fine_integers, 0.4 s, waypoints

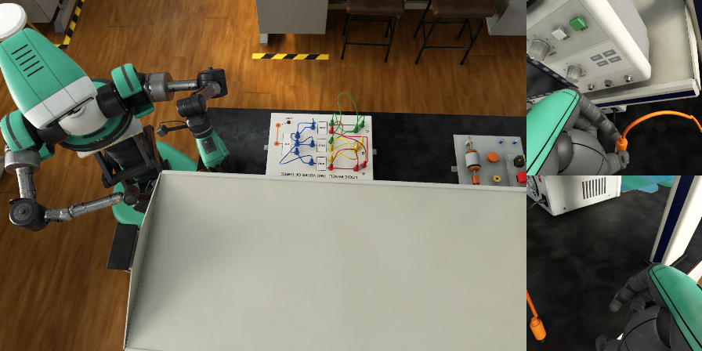R 542 169 63, 1 53 -85, 100 -1 0, 18, tips 15 23 124, 15 70 125, 6 44 74, -10 41 66, -21 39 60. L 544 349 349, -1 -1 -100, -100 1 1, 1, tips 15 -35 125, 16 -58 126, 6 -45 63, -10 -43 56, -22 -42 51. Base. Camera 1074 358 1396, -39 10 -92, 43 90 -8
54158,16934,6297,-19166,-18973,-5529,1848,1472,2345,12445,1524,7013,12545,608,4371,7434,-980,4058,6614,-2138,3881,5971,54440,34909,34868,22049,-22203,56,130,1491,-3493,12471,1574,-5795,12577,648,-4451,6330,-985,-4291,5624,-2163,-4159,5138,0,0,0

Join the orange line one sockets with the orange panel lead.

54154,16995,6336,-19086,-19030,-5502,1881,1474,2372,12446,1460,6953,12539,602,4367,7450,-984,4060,6625,-2082,3880,5903,54462,34809,34752,22038,-22230,53,0,1604,-4407,12148,1681,-4963,12361,638,-4500,6273,-1005,-4315,5622,-2120,-4161,5167,-7,8,0
